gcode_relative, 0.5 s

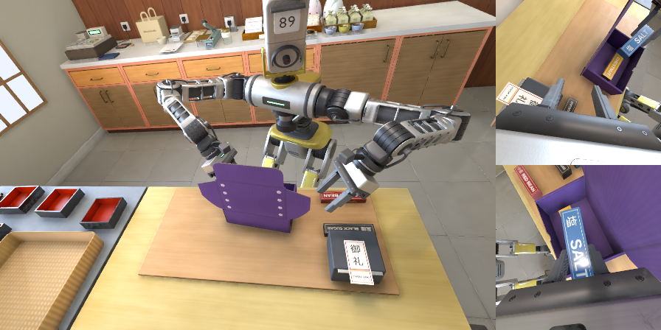R 431 36 127, -6 55 -83, 99 11 -1, 37. L 415 317 186, 43 -48 -76, -74 -67 0, 53. Base. Camera 825 436 700, -55 -49 -67, -56 82 -13

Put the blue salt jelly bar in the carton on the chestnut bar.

T1 G91 G1 X-12.1 Y52.6 Z-6.7 A1.3 B-0.1 C11.0 S35.9
T2 G91 G1 X0.1 Y0.5 Z-0.1
